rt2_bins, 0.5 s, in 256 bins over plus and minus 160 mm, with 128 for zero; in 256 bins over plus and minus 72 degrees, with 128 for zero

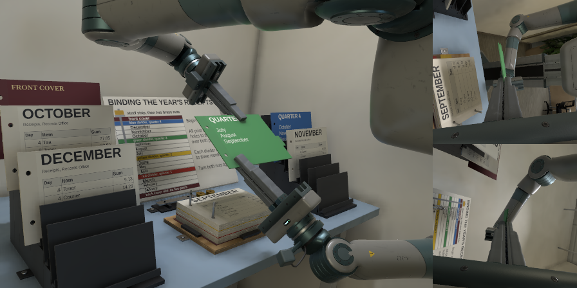R 395 108 188, 75 35 56, -57 -8 82, 1. L 511 30 260, -78 -29 -56, -56 -8 82, 1. Base. Camera -177 580 383, 80 -57 -21, -56 -82 10

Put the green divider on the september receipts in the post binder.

0 128 128 128 128 128 128 255 128 129 128 128 128 128 216 128 128 128
